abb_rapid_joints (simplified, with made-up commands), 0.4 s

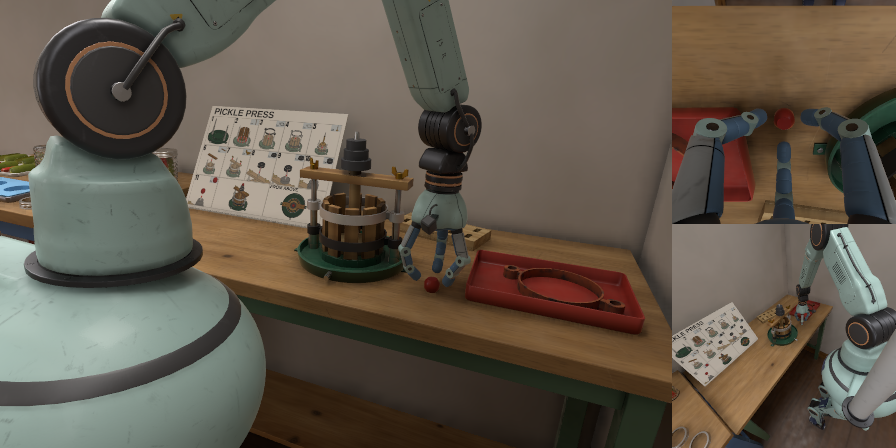R joints 31 41 108 6 27 -97, 401 -248 36, 0 0 -100, 48 88 0, 45, tips 0 -31 147, 26 15 147, -26 15 147. Torso joints 315. Base. Camera -321 -384 366, 86 39 -32, 42 -91 2
MoveAbsJ [31.0,41.3,108.2,5.5,26.9,-96.9], v10, fine, tool0;
g_MoveTo 44.8;
Set_thumb [0.0,-30.8,146.7];
Set_index [26.2,15.3,146.6];
Set_middle [-26.2,15.0,146.7];
Set_torso [315.0];
Set_base [0.0,0.0,0.0];

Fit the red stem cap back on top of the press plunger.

MoveAbsJ [30.8,43.7,107.9,6.0,24.7,-97.3], v50, fine, tool0;
g_MoveTo 28.4;
Set_thumb [0.0,-21.8,146.7];
Set_index [18.3,11.2,146.7];
Set_middle [-18.6,10.5,146.7];
Set_base [0.0,0.1,0.0];
